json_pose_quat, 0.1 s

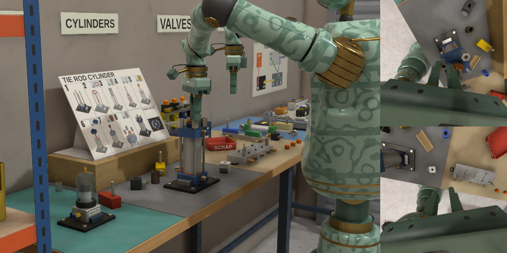R 419 -201 281, -1 0 -100, 20 -98 0, 25. L 470 64 229, 1 0 -100, 65 -76 1, 17. Base. Camera -17 1530 506, 32 -93 -20, -95 -33 0
{"right": {"position": [0.419, -0.201, 0.281], "rotation": [0.001, -0.995, -0.102, 0.004], "gripper": 0.025}, "left": {"position": [0.470, 0.064, 0.229], "rotation": [0.002, 0.939, 0.344, 0.005], "gripper": 0.017}, "base": [0.000, 0.000, 0.000]}

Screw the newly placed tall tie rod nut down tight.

{"right": {"position": [0.420, -0.201, 0.281]}, "left": {"position": [0.471, 0.063, 0.230], "rotation": [0.002, 0.969, 0.249, 0.004], "gripper": 0.007}}
